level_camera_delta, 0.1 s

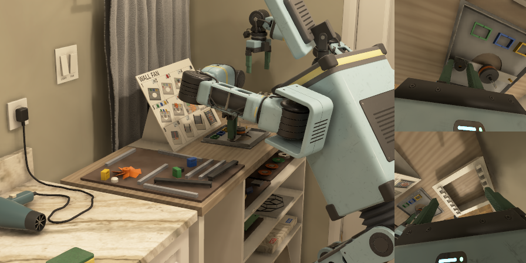R 256 493 2605, 0 100 0, 69 0 72, 110. L 131 669 2232, 1 100 0, 34 0 94, 32. Base. Camera 706, 0 28 96, 100 0 0

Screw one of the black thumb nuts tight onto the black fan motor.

R500499500500500500500 L500499500500442500500
